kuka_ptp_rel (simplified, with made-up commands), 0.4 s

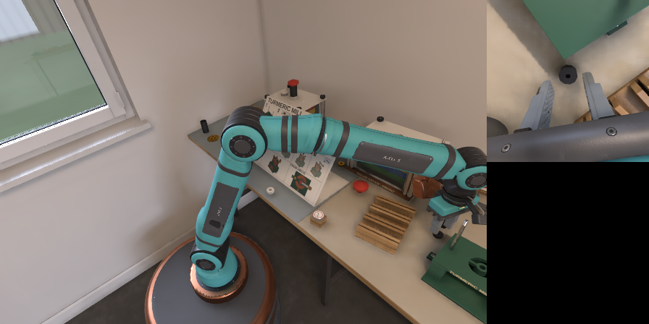R joints 42 18 89 0 73 -116, 637 -512 46, 0 0 -100, -96 27 0, 37. Base. Camera -32 -697 754, 33 73 -60, 85 -51 -15

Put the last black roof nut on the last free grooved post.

PTP_REL {A1 -0.03, A2 0.53, A3 1.73, A4 0.00, A5 -2.19, A6 0.52}
